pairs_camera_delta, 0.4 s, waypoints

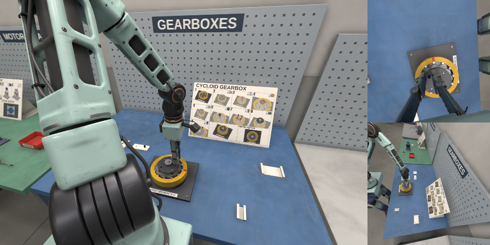R -29 140 678, 3 84 54, -19 54 -82, 18. Base. Camera 584, -3 -84 -54

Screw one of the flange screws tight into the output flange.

position x=+0 y=-3 z=+5 rotation rx=-1.7 ry=-44.0 rz=-28.4 grip=-4 | base forward=+0 left=+0 turn_left=+0.0
